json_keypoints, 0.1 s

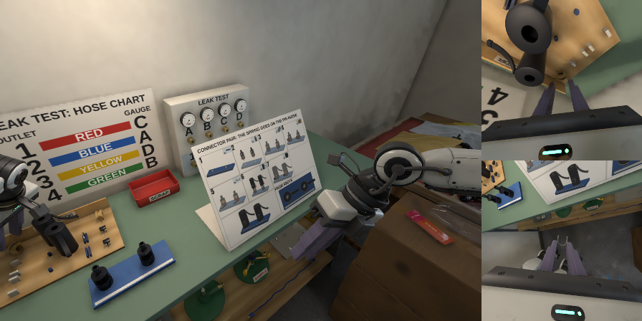R 403 -217 118, 9 43 -90, 8 -90 -42, 24. L 648 479 64, 15 47 -87, -95 31 0, 35. Base. Camera 156 -21 553, 80 -19 -56, -23 -97 0
{"right": {"points": [393.0, -268.6, 226.3, 401.7, -197.3, 127.7, 405.2, -237.4, 109.0]}, "left": {"points": [629.5, 422.2, 167.7, 621.7, 487.5, 63.6, 674.0, 470.5, 63.6]}, "base": [0.0, 0.0, 0.000]}

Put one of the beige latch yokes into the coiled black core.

{"right": {"points": [393.1, -268.5, 226.3, 402.0, -200.0, 126.3, 405.0, -234.5, 110.2]}, "left": {"points": [628.4, 421.4, 154.7, 620.5, 486.8, 50.6, 672.9, 469.8, 50.5]}}
